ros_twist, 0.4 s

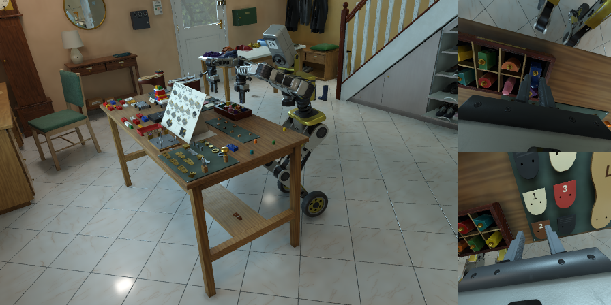R 421 -400 921, -1 0 -100, 19 -98 0, 42. L 329 -96 906, 0 0 -100, -19 98 0, 17. Base. Camera 1158 1874 1609, -30 -84 -45, -92 37 -8

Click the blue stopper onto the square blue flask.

right_twist: {linear: {x: 0.000, y: 0.000, z: 0.000}, angular: {x: 0.00, y: 0.00, z: 0.00}}
right_gripper: {position: 0.042}
left_twist: {linear: {x: -0.003, y: 0.000, z: -0.016}, angular: {x: 0.00, y: 0.00, z: 0.00}}
left_gripper: {position: 0.000}
cmd_vel: {linear: {x: 0.000, y: 0.000}, angular: {z: 0.000}}
